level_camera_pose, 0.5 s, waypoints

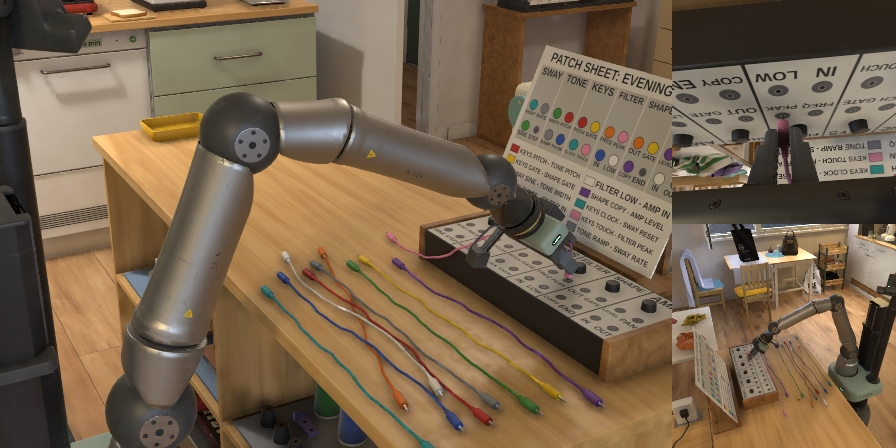R 347 585 1241, 62 71 34, -48 0 88, 11. Base. Camera 677, 0 39 92, 100 0 0
R587646560562571534452500588011 B500500500

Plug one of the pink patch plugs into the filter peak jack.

R587651560562571533453500588000
